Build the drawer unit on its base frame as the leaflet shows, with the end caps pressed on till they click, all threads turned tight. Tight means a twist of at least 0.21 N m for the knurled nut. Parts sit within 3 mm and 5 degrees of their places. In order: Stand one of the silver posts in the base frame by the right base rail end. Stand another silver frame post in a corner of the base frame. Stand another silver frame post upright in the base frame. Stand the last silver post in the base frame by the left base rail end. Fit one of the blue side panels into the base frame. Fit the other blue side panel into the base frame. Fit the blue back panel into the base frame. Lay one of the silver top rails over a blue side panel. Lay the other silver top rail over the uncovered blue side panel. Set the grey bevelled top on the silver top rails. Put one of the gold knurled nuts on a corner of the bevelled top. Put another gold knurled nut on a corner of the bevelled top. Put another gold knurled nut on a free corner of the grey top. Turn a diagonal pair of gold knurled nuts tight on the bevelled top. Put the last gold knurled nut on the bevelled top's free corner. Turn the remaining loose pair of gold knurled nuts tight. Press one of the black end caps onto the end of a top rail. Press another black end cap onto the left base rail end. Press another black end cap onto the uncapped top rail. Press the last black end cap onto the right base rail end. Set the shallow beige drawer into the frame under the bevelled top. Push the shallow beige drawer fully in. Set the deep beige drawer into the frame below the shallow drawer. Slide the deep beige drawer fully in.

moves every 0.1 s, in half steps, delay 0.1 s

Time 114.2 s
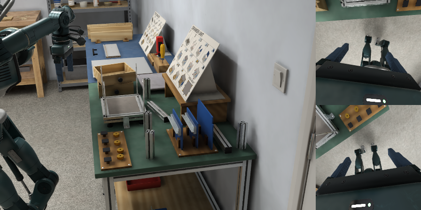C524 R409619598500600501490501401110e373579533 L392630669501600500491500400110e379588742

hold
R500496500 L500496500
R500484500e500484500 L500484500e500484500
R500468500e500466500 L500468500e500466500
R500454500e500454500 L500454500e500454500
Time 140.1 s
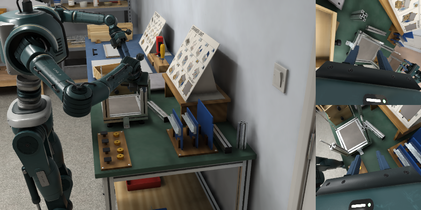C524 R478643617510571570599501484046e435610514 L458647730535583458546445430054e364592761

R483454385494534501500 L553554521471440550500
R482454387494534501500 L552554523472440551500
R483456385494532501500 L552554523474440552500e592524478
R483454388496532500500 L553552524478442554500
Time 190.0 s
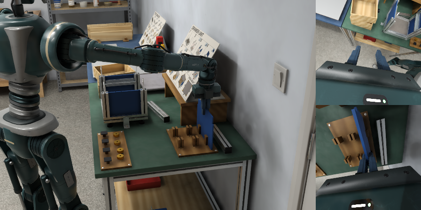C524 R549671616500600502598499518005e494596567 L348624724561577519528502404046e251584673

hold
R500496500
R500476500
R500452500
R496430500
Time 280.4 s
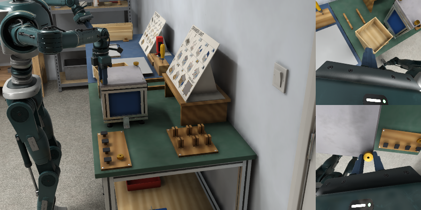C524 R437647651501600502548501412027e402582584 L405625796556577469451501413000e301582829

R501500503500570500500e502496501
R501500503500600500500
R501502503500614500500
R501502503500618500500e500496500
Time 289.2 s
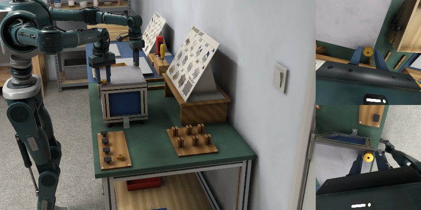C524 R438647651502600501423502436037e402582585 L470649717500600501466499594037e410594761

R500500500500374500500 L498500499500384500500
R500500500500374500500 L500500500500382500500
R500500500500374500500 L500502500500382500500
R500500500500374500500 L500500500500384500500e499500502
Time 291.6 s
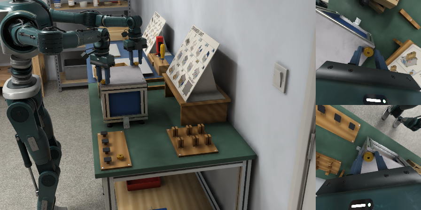C524 R438647651501600501421500561037e402583585 L470649716500600501583499556037e410598760

hold
hold
R500500500500514500486 L500502500500514500486
R500500500500534500500e500496500 L500502500500534500500
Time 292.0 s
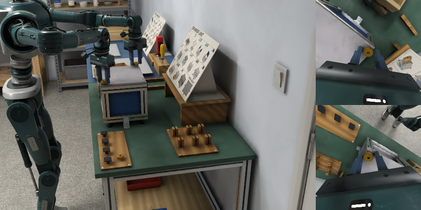C524 R438647651501600501421500562037e402583585 L470649716500600501580499560037e410598760

R500500500500570500500 L500502500500570500500
R500500500501602498500 L500500500500602500500
R500500500498618499500e500494500 L500500500500618500500
R500500500500622500500 L500500500500624500500
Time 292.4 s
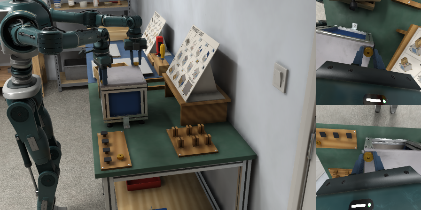C524 R438647651501600502466499594027e402583584 L470649716500600501600500508027e410598760

R500500500500622500500 L500500500500624500500e500492504
R500500500500622500500 L500500500500622500500
R500500500500622500500 L499500502500622500500
R500500500500624500500 L499500502500624500500
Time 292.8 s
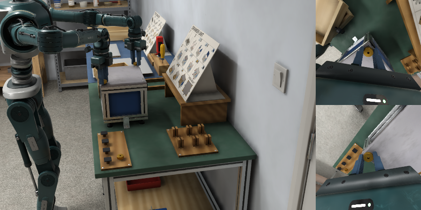C524 R438647651501600502550498587027e402582585 L470649716500600501570501429027e410597761

R500500500500624500500e500498500 L499500502500624500500e502494504
R501500498500622500500 L499500502500622500500
R500500500500622500500 L499500502500622500500
R500500500500624500500 L499500502502624501500e500492500
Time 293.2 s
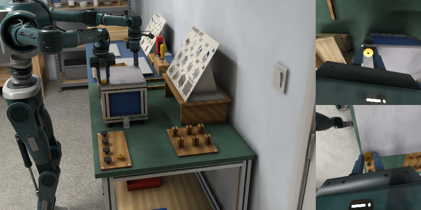C524 R438647651501600502599499517027e402582585 L470649716501600501490501401027e410596761

R500500500500622500500 L499500502502624501500
R500500500500622500500e500496500 L499500502502624501500
R500500500500624500500 L499500502500624500500
R500500500500622500500 L501500503500622500500
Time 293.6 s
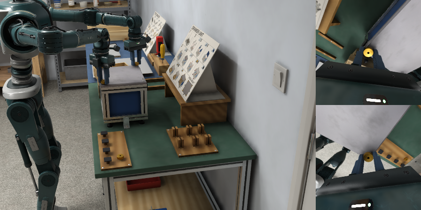C524 R438647651501600501576500435027e402583585 L470649716500600500416500445027e410595761

R500500500500622500500e498498499 L501500503501624498500e502492501
R500500500500622500500 L501500503501624498500
R500500500500624500500 L501500503501624498500
R500500500500624500500e500498500 L501498503501622498500
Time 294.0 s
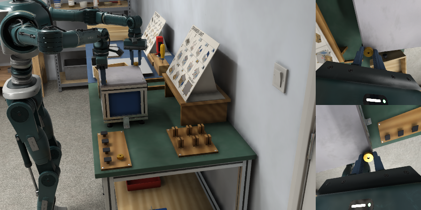C524 R438647651501600501499501400027e402582585 L470649716500600500404500530027e410594761

R500500500500624500500 L501498503501622498500
R500500500500622500500 L501500503501622498500
R500500500500622500500e502500501 L502500501500622500500e502490497
R500500500500622500500 L502500501500624500500
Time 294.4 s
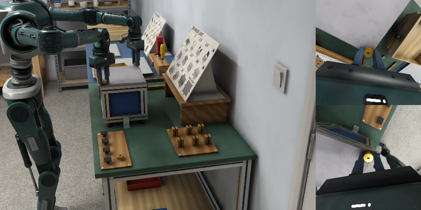C524 R438647651501600501423502437027e402582585 L470649716500600500461500592027e410594761

R500500500500622500500 L502500501501624498500
R500500500500614500500e498494499 L502500501501614498500
R500500500500576500500 L502500501500576500500
hold
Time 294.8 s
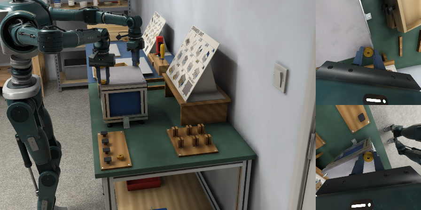C524 R438647651501600501401501514027e402582585 L470649716500600501542499591027e410593761

hold
R500500500500500500500
hold
R500500500500492500510 L500500500501492498510
R500500500500450500500 L502500501501454498500
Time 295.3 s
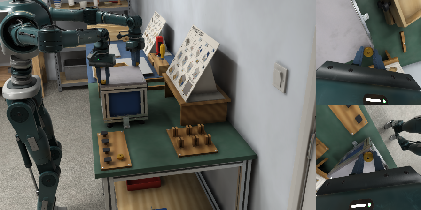C524 R438647651501600501402501519028e402582585 L470649716500600501547499588027e410593761

R500500500500404500500 L500500500500410500500
R500500500500380500500 L500500500499388502500e498500499
R500500500501376498500 L500498500500384500500
R500500500501374498500 L500500500500384500500
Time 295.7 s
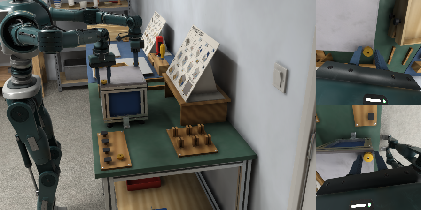C524 R438647651501600501411502454037e402582585 L470649717500600501487499599037e410594761

R500502500500374500500 L498502499500382500500e499502502
R500500500498374499500 L500500500500382500500
R502500501498374499500 L500498500500382500500
R500500500500376500500e501496503 L500500500500384500500
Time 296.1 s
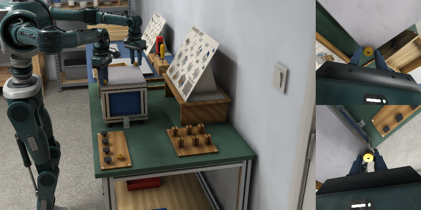C524 R438647651502600502481502402037e402582584 L470649717500600501417500556037e410594761

R500500500499376502500 L498500499500384500500e503498499
R500498500500374500500 L500500500500384500500
R500498500500374500500 L500498500500384500500
R500500500500374500500 L500500500500384500500
